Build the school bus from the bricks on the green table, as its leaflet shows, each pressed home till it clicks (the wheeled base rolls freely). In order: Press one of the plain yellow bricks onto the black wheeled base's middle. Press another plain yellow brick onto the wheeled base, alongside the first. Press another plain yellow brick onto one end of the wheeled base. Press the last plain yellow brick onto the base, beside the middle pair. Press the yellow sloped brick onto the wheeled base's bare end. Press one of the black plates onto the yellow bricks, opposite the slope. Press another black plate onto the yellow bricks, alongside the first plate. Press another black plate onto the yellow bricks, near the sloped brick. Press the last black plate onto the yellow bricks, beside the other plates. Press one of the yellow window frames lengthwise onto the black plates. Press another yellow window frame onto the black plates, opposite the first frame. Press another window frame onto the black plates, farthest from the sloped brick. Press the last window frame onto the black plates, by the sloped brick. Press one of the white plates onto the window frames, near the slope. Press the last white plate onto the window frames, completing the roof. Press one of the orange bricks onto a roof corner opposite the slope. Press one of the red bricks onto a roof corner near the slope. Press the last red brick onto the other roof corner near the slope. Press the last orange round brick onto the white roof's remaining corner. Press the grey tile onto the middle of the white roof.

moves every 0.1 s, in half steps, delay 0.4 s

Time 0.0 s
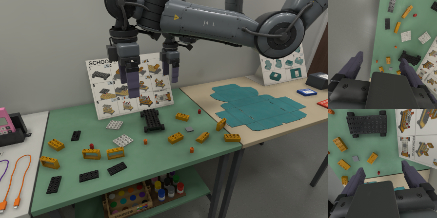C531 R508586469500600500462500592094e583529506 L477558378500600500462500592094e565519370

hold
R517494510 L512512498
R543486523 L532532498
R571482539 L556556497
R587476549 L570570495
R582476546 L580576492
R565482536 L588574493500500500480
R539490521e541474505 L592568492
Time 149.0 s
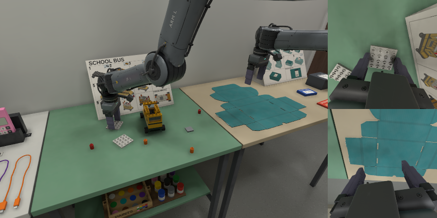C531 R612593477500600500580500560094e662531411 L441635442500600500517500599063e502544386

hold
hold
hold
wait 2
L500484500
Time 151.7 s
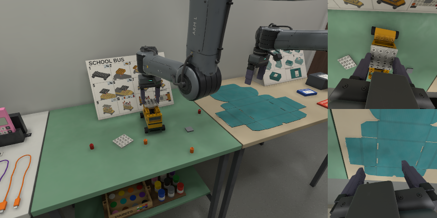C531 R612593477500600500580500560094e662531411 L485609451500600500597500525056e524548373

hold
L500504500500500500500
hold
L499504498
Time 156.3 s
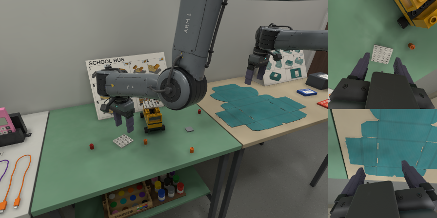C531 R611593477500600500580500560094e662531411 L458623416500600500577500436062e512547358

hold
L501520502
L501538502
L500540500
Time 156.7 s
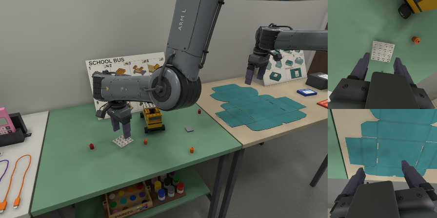C531 R612593477500600500580500560094e662531411 L457625413500600500575500434062e508545353

L500532500
L500520500
L500510500
hold
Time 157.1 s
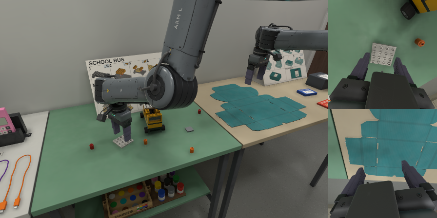C531 R612593477500600500580500560094e662531411 L457631413500600500575500434062e505544352

hold
L500500500500500500484
hold
hold
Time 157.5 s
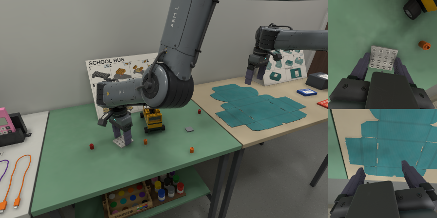C531 R612593477500600500580500560094e662531411 L457635413500600500575500434062e503544352

hold
hold
hold
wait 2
L500486500
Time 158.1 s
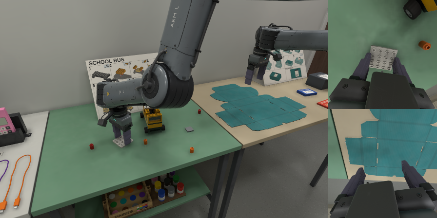C531 R612593477500600500580500560094e662531411 L457635413500600500575500434057e503544352

L502468501500498500500
L513448509500484500500
L526432520500466500500
L544420532500446500500
L560414540499432498500
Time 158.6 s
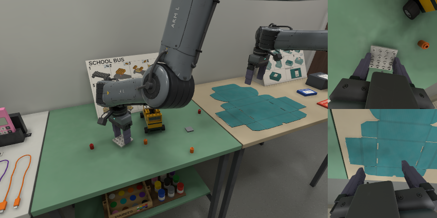C531 R612593477500600500580500560094e662531411 L457632413500600500575500434056e504544351

L572422547499428498500
L578438554498430501500
L583464557498432501500
L583486557499440498500
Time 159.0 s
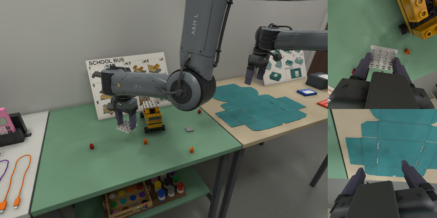C531 R611593477500600500580500560094e662531411 L464617418499600501592501460056e518548359

L564504545501460498500
L541514529502480499500
L518510512
hold
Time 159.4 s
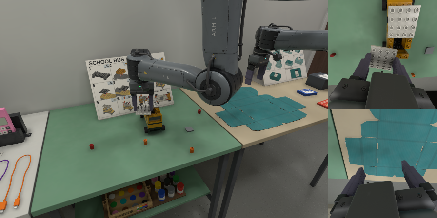C531 R612593477500600500580500560094e662531411 L481605430499600499599501512056e536548366

hold
hold
L502506499
L502512499500498500500
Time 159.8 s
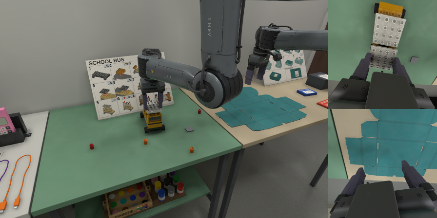C531 R612593477500600500580500560094e662531411 L489607435500600500597500526056e534548362

L500512500
L501506502500500500500
L501504502
hold
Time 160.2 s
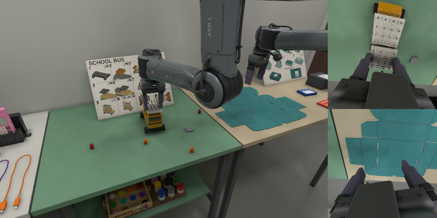C531 R612593477500600500580500560094e662531411 L489608436500600500597500526056e534548362

L498502501
hold
L500502500
L500504500
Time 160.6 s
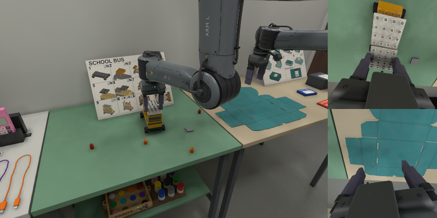C531 R612593477500600500580500560094e662531411 L489610436500600500597500526056e532548361

hold
hold
hold
L502510499
L502518499
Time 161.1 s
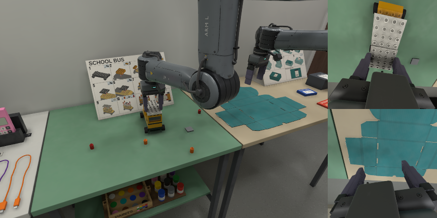C531 R612593477500600500580500560094e662531411 L489610436500600500597500526056e532548361

L501524498
L503526495
L502524493
L504522491
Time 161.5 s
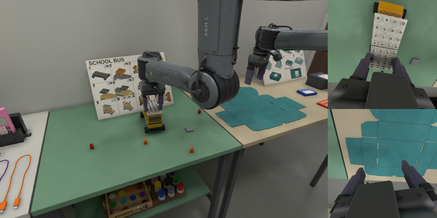C531 R611593477500600500580500560094e662531411 L489610436500600500597500526056e532548361

L504512491
L504502491
L503500495
hold
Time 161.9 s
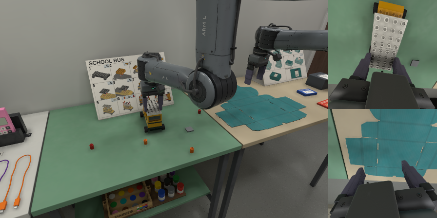C531 R611593477500600500580500560094e662531411 L489611437500600501597500526056e530548361

hold
hold
hold
L500500500498500501510
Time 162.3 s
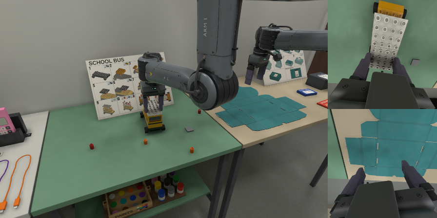C531 R612593477500600500580500560094e662531411 L489611436500600501596500526056e531548360

L500500500498500501506
hold
hold
hold
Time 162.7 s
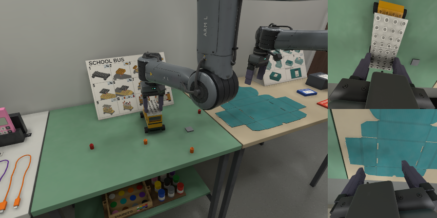C531 R612593477500600500580500560094e662531411 L489611436500600501596500526056e531548361

hold
hold
hold
L500494500
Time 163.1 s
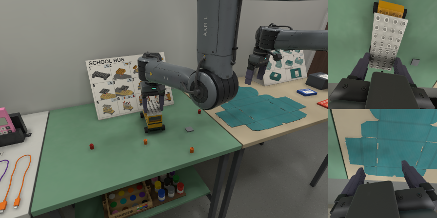C531 R612593477500600500580500560094e662531411 L489611436500600500596500526062e531548361

L499486498500502500500
L496476485500506500500
L490472463500514500465
L482484432500522500500
L475502412500528500500
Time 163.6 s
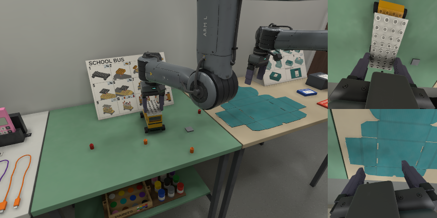C531 R612593477500600500580500560094e662531411 L489610436500600500596500526062e531548361

L475522413500528500500
L478540431500526500500
L484562455498526501500
L491576473498526501500
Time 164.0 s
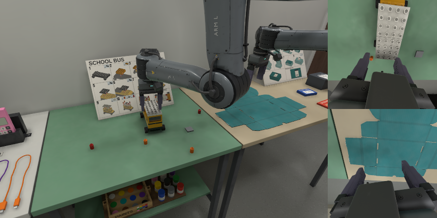C531 R612593477500600500580500560094e662531411 L487606428500600500599500516062e540547361

L494568483500518500500
L497546490
L501524498500502500500
L502508499
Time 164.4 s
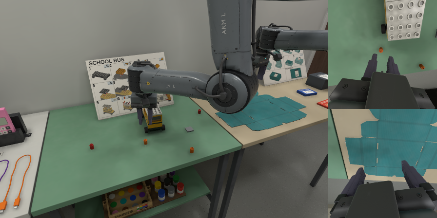C531 R612593477500600500580500560094e662531411 L482614413500600500600500495027e537545351

hold
hold
L501520502
L501538502
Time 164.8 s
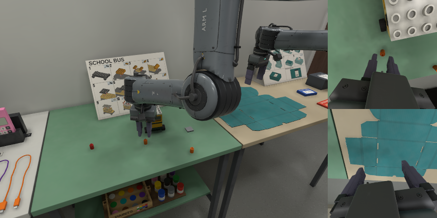C531 R612593477500600500580500560094e662531411 L481625410500600499599500486027e525544342

L498540499
L499532498
L500520500
L500510500
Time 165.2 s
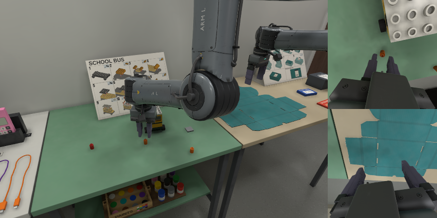C531 R612593477500600500580500560094e662531411 L482627410500600500599500486027e524544341

L500504500
hold
hold
L500500500500500500480
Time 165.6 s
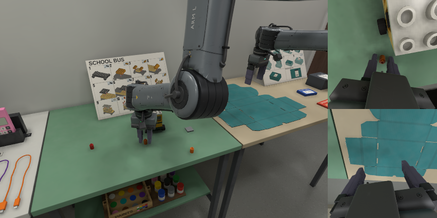C531 R612593477500600500580500560094e662531411 L481634410500600499599500486027e518543340

hold
hold
hold
hold
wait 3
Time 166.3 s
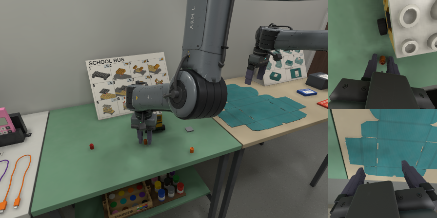C531 R612593477500600500580500560094e662531411 L481635410500600500599500486027e518543340

L500482500
L501458502502496499500
L502432506500476500500
L503414510500454500500
L505404517500438500500
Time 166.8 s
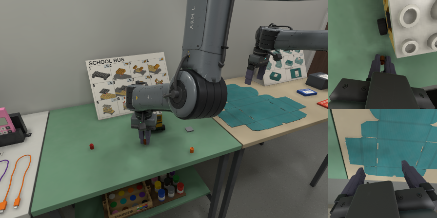C531 R612593477500600500580500560094e662531411 L481635410500600499599500486014e518543340

L505406526498432499500
L509432549498434499500
L512464571498442501500
L511490565500458500500
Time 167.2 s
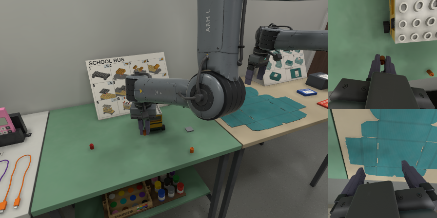C531 R611593477500600500580500560094e662531411 L481621411500600501600500504014e532544345

L508506547500474500500
L507508527
hold
L500500500502500499500
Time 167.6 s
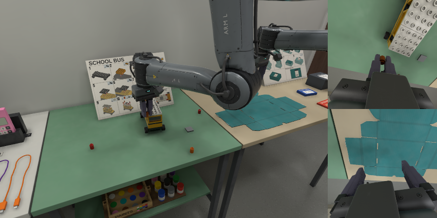C531 R612593477500600500580500560094e662531411 L484606422500600499586500550014e542546358

hold
hold
L501502502
L501504504
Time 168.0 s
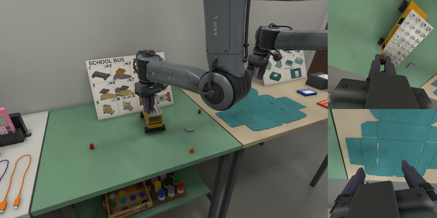C531 R612593477500600500580500560094e662531411 L485607428500600499580501560014e538547359

L501506502500498500500
hold
L500504500
L500504500
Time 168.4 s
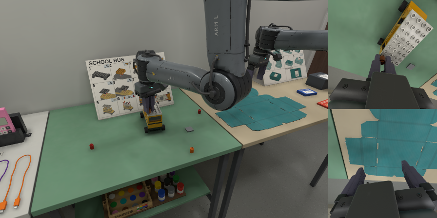C531 R612593477500600500580500560094e662531411 L485607428500600500580500560014e538547359

hold
L500502500
hold
hold
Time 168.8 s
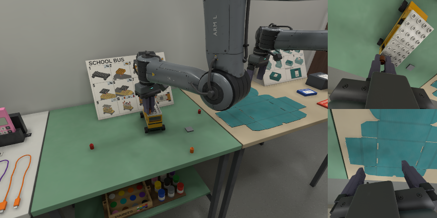C531 R612593477500600500580500560094e662531411 L485608428500600500579500561014e537547358

hold
L500504500
L500508500
L500508500
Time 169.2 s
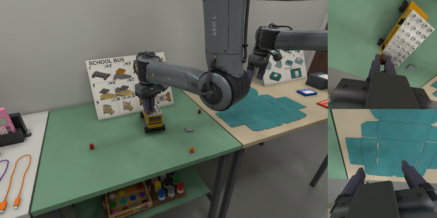C531 R612593477500600500580500560094e662531411 L485608429500600500579500561014e537547358

L501508498
hold
L501506498
L500504500
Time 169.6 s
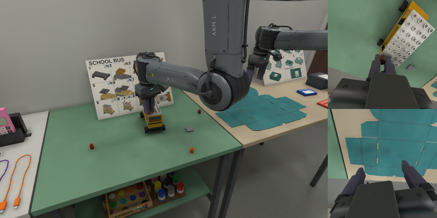C531 R612593477500600500580500560094e662531411 L485609429500600500579500561014e536547358

L500502500
hold
hold
L500500500500500500510
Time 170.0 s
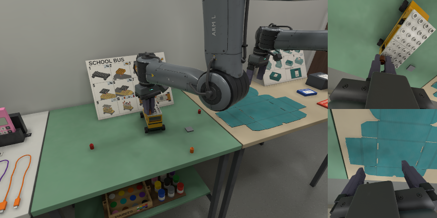C531 R611593477500600500580500560094e662531411 L485609428500600500579500561014e536547358

L500500500500500500509
hold
hold
hold
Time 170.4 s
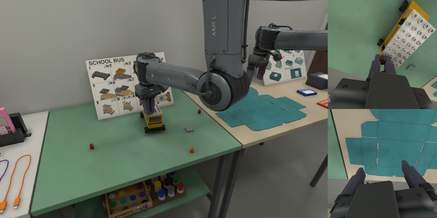C531 R612593477500600500580500560094e662531411 L485609428500600500579500561014e536547358

hold
hold
hold
L500482500
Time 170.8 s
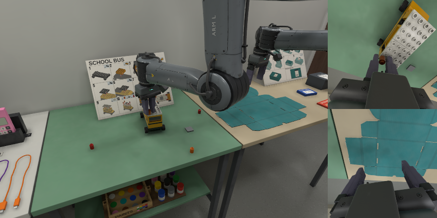C531 R612593477500600500580500560094e662531411 L485609428500600500579500561023e536547358

L498464499
L486460493
L469468485500500500504
L441488474
L418512462
L406530456
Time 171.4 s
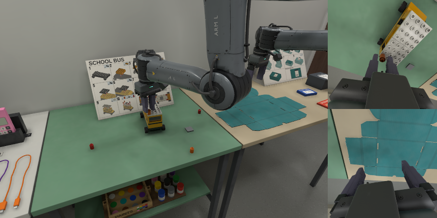C531 R612593477500600500580500560094e662531411 L485605428500600500579500561023e539547359

L404540457
L404546457
L406548456
L406548456
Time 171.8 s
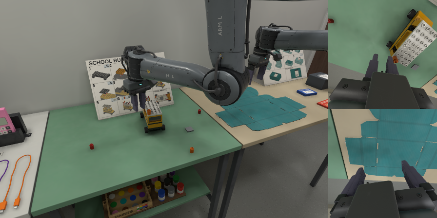C531 R612593477500600500580500560094e662531411 L473603423500600500579500561023e539547366

L406548458
L413544461
L422538464
L441528474e437488488
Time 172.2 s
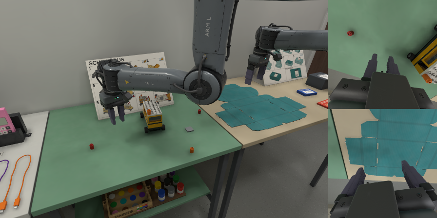C531 R612593477500600500580500560094e662531411 L451613413501600500579500561027e526549369

L460518482
L481510491
hold
hold
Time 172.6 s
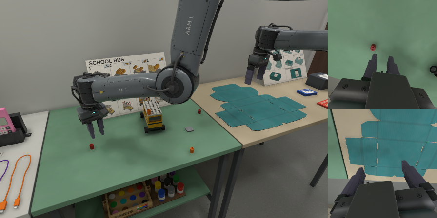C531 R611593477500600500580500560094e662531411 L432623405501600500579500561027e509547367

hold
L501520502
L503540503
L502540499
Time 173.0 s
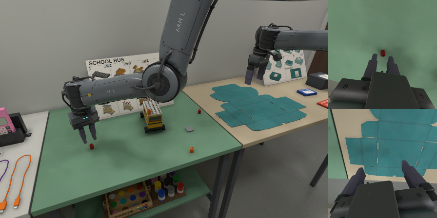C531 R612593477500600500580500560094e662531411 L427625402500600500579500561027e502546366

L499532498
L500520500
L501510502
hold
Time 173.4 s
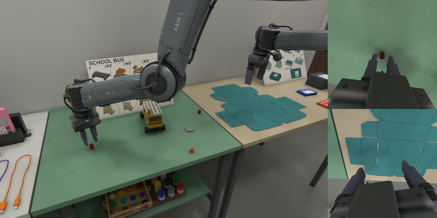C531 R612593477500600500580500560094e662531411 L427630402500600500579500561027e501545365

hold
L500500500500500500480
hold
hold
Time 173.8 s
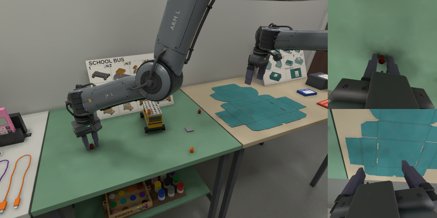C531 R612593477500600500580500560094e662531411 L427635402500600500579500561027e499545365

hold
hold
hold
hold
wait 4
